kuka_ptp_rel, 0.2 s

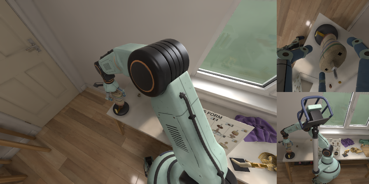R joints -36 35 85 -4 55 69, 456 334 243, 1 1 -100, 86 -51 0, 102, tips 0 -36 147, 62 33 148, -62 33 147. Torso joints 304. Base. Camera 45 202 790, 61 -6 -79, -10 -99 0

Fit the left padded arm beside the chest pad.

GRIP(98.1)
SET_index({index_x -3.3, index_y -0.9, index_z 0.4})
SET_middle({middle_x 4.9, middle_y -0.6, middle_z 0.3})
